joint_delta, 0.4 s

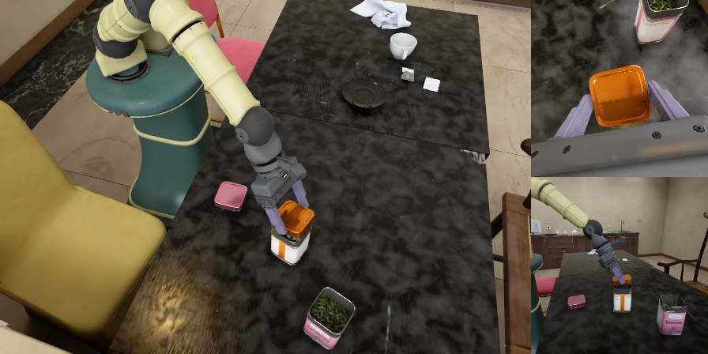R joints -55 47 6 81 -11 21 -5, 417 596 905, 26 45 -85, 94 -33 12, 81. Torso joints 606. Camera 856 661 1625, -58 -17 -80, -28 96 0

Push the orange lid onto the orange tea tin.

R499506497505499488502485
